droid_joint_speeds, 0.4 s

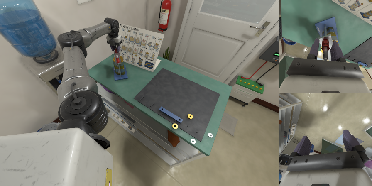R joints 100 62 -89 109 98 -98 47, 479 -336 299, 0 0 -100, 0 -100 0, 94. L joints 89 113 -95 58 -86 84 -169, 86 879 190, 1 2 -100, 92 -40 0, 36. Torso joints 411. Base. Head 83 53. Camera 169 74 672, 7 60 -80, 99 -12 0

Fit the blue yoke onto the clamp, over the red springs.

[-0.01, 0.00, 0.00, 0.00, -0.01, 0.01, 0.00, 0.00, 0.02, 0.01, 0.19, 0.01, -0.12, 0.17, 0.01, 0.62, 0.004, 0.000, 0.000, 0.000, 0.00, 0.00]
